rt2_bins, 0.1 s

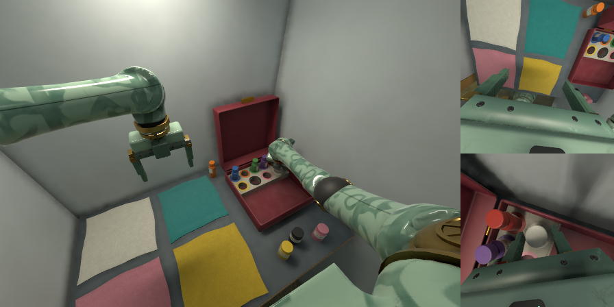R 560 -522 66, 27 -38 -88, -82 -57 0, 52. L 474 -27 355, 0 0 -100, 0 -100 0, 110. Camera 109 -36 697, 68 -32 -66, -43 -90 0

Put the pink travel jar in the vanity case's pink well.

0 128 129 132 128 128 128 135 128 128 128 128 128 128 0
